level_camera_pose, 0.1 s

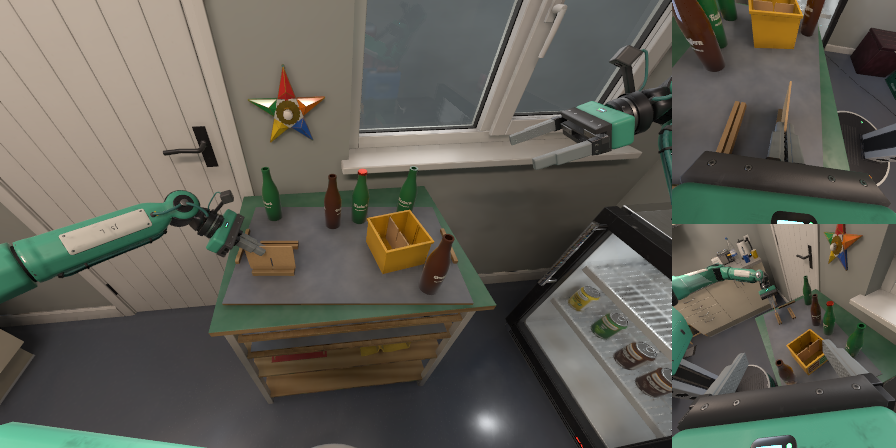R 359 230 455, -86 49 12, 19 11 98, 110. L -200 521 464, 75 67 0, 0 -1 -100, 2. Camera 628, 0 68 73, 100 0 0
R590557364414549512519511598110 L450630366575567500500499400002

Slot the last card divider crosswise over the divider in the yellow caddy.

L457622367575567501502499400000
